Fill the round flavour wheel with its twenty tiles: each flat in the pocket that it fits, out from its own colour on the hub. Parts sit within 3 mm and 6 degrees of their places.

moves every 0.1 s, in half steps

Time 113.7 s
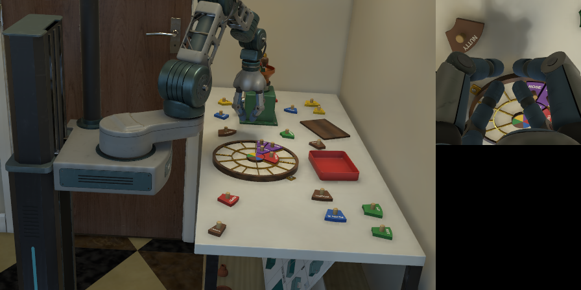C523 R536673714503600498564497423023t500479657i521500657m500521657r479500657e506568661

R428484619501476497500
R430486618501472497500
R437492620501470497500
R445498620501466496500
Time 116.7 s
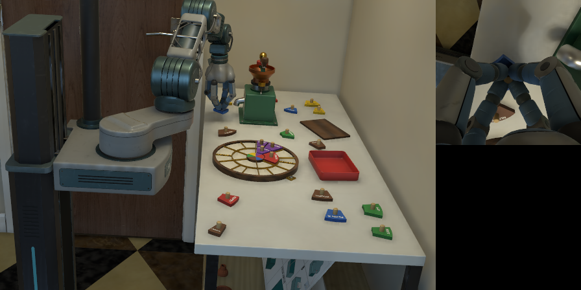C523 R513680756508600501590493458006t500487657i513500657m500512657r487500657e492585688

R519472387499520503500
R526478383498522501500
R536484380498526501500
R540486379498526501500
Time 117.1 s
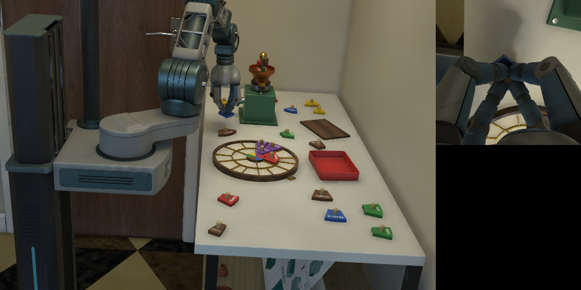C523 R517674732508600500583494445006t500487657i513500657m500512657r487500657e496571670

R543488377498526501500
R546490379498528501500
R548492378498528501500
R548492380498528501500
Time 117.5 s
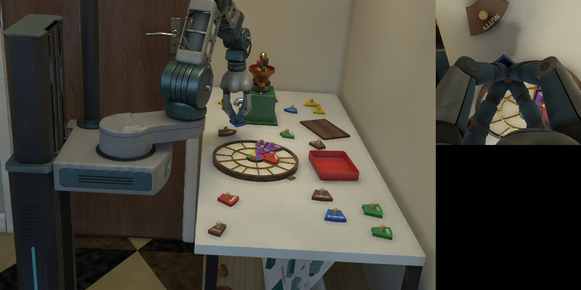C523 R528672704507600499569494428006t500487657i513500657m500512657r487500657e500563652

R548492378498528501500
R548494378498528501500
R548496378498528501500
R547498376498530501500
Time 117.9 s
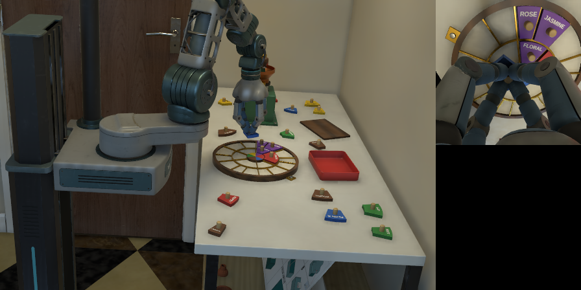C523 R536671681507600497555494417006t500487657i513500657m500512657r487500657e503558635

R543502376498528501500
R540508379500528500500
R531522392500524500500
R522536409498520501500
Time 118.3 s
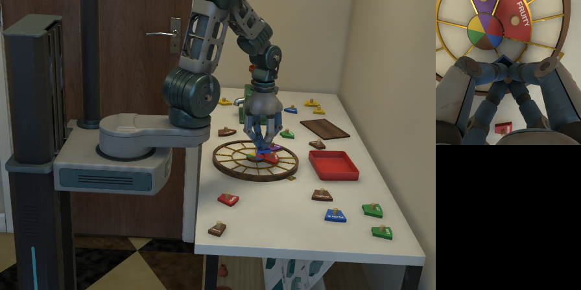C523 R545672656506600496537494407006t500487657i513500657m500512657r487500657e505556621

R513540441498512501500i484500491m500481489
R506538471
R503530489499502498500
R501522496
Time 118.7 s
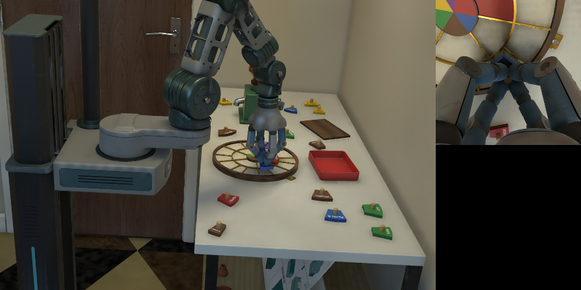C523 R547681645505600495530494405006t500487657i513500657m500512657r487500657e509558621

hold
R498504501
hold
hold
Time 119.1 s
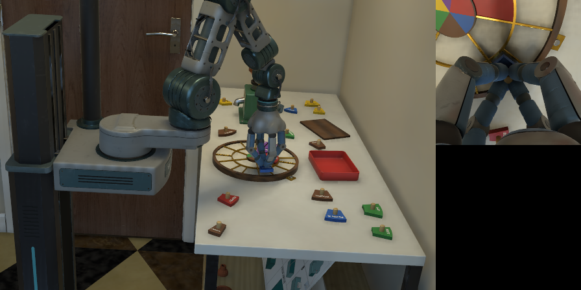C523 R547682645506600495529493405006t500487657i513500657m500512657r487500657e510558622

hold
R502504499501498502500
R501508497501496504500
R501514497501496504500
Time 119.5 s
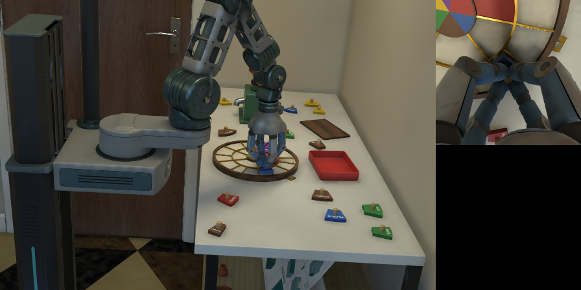C523 R547683645504600495531494405006t500487657i513500657m500512657r487500657e511559622

R499514498
R500512500
R500508500500498500500
hold
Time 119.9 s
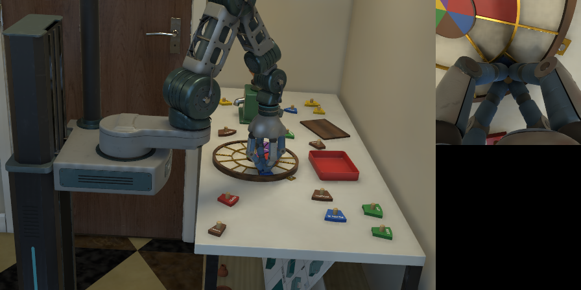C523 R547685645503600496532495405006t500487657i513500657m500512657r487500657e513560623

R500502500
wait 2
R500500500t500506497i492500496m500490495r508500496
Rt500501500i499500500m500501500r499500500
Rt500498500i502500500m500502500r498500500
R500500500t500496500i504500500m500504500r496500500
R500498500t500494500i506500500m500507500r494500500
R500494500t500494500i506500500r494500500
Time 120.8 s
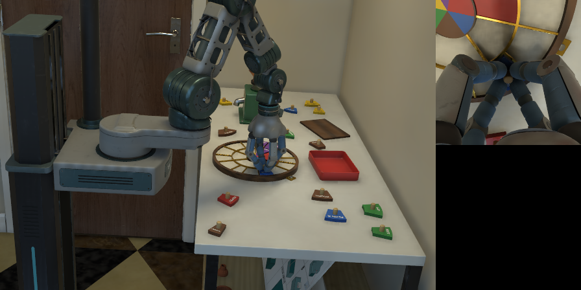C523 R547685645504600496533495406015t500483657i517500657m500517658r483500657e513560623

R503480497i504500500m500504500r496500500
R508466493t500499500
R531452480501496502500
R556446466501494502500e497496451
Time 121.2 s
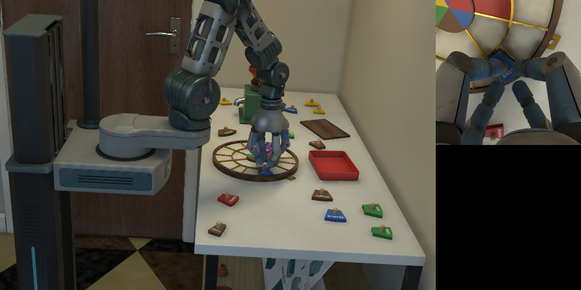C523 R550679643503600496534495406022t500479657i521500657m500521658r479500657e510558619

R583456449501490502500
R600470437503488501500
R611484432503486501500
R612492429501486502500
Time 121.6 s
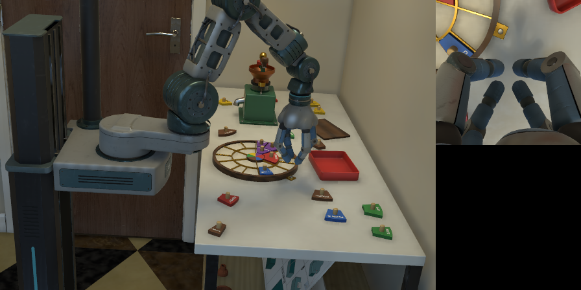C523 R566672633502600497540497408022t500479657i521500657m500521658r479500657e517560610

R610500430501486502500
R609502432503486501500
R607506433502486499500
R605508434502486499500
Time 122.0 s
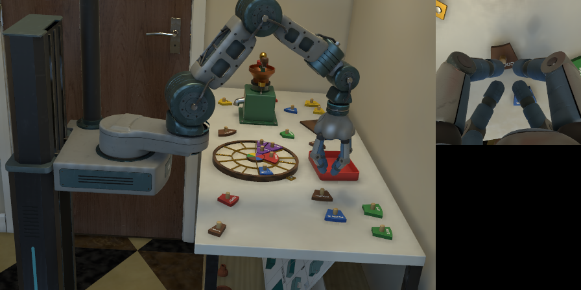C523 R589672618500600499550499413022t500479657i521500657m500521658r479500657e531569604

R602514439502486499500
R599518440500488500500
R586526448500490500500
R571532459501492497500
